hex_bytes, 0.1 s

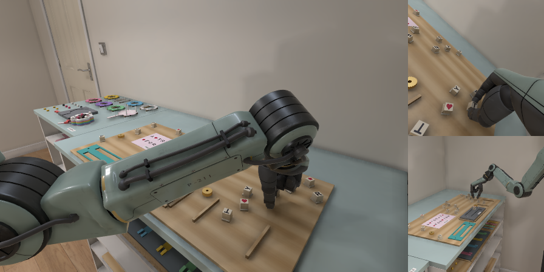R 151 319 389, 3 100 5, 50 -6 86, 3, tips 20 39 148, 22 71 150, 8 53 86, -13 48 76. Base. Camera 1220, 0 40 92, 100 1 0

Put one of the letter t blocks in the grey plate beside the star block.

83680377781280280FFFF800800800800800800800800800800800800800800800
